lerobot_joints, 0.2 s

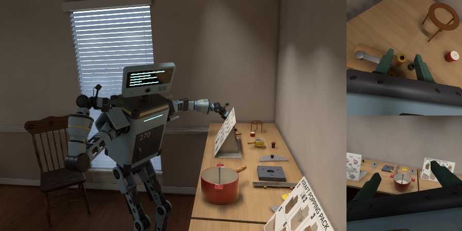R joints 60 64 50 140 -69 87 9, 254 -321 525, 81 58 -7, 57 -74 35, 110. L joints 128 115 -114 69 -115 35 28, 214 930 104, 39 64 -66, 86 -51 2, 46. Torso joints 464. Base. Camera 1367 -1214 838, -63 73 -27, 76 64 -5
{"right_j1.pos": 59.6, "right_j2.pos": 63.9, "right_j3.pos": 50.1, "right_j4.pos": 139.8, "right_j5.pos": -69.4, "right_j6.pos": 86.7, "right_j7.pos": 9.0, "right_grip.pos": 100, "left_j1.pos": 128.1, "left_j2.pos": 115.1, "left_j3.pos": -114.3, "left_j4.pos": 69.0, "left_j5.pos": -114.8, "left_j6.pos": 34.5, "left_j7.pos": 27.6, "left_grip.pos": 42, "t1.pos": 464.1, "forward.pos": 0.0, "left.pos": 0.0, "turn_left.pos": 0.0}

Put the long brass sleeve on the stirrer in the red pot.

{"right_j1.pos": 59.6, "right_j2.pos": 63.9, "right_j3.pos": 50.3, "right_j4.pos": 139.8, "right_j5.pos": -69.3, "right_j6.pos": 86.8, "right_j7.pos": 9.0, "right_grip.pos": 100, "left_j1.pos": 129.1, "left_j2.pos": 113.2, "left_j3.pos": -118.4, "left_j4.pos": 65.6, "left_j5.pos": -113.3, "left_j6.pos": 31.2, "left_j7.pos": 27.5, "left_grip.pos": 42, "t1.pos": 464.0, "forward.pos": 0.1, "left.pos": 0.3, "turn_left.pos": 0.0}
